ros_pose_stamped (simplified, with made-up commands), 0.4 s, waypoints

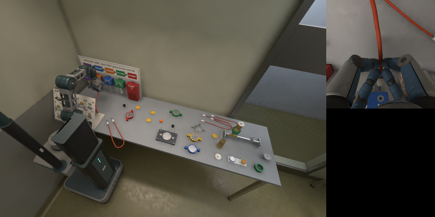R 68 -570 172, 1 -12 -99, 73 -67 9, 10, tips 0 -13 157, 15 0 157, 0 15 156, -14 0 156. Base. Camera -811 338 1183, 15 -65 -75, -96 -29 6
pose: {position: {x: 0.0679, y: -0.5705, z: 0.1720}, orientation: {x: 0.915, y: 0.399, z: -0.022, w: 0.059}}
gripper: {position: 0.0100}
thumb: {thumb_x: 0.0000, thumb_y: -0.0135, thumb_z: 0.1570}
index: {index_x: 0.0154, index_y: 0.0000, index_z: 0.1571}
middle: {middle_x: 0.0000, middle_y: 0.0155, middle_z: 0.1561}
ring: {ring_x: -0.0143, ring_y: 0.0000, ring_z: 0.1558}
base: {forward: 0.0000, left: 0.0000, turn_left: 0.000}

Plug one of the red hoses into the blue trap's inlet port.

pose: {position: {x: 0.0701, y: -0.6081, z: 0.1713}, orientation: {x: 0.905, y: 0.418, z: -0.027, w: 0.076}}
gripper: {position: 0.0000}
thumb: {thumb_x: 0.0000, thumb_y: -0.0023, thumb_z: 0.1509}
index: {index_x: -0.0018, index_y: 0.0000, index_z: 0.1480}
middle: {middle_x: 0.0000, middle_y: 0.0014, middle_z: 0.1481}
ring: {ring_x: -0.0012, ring_y: 0.0000, ring_z: 0.1488}
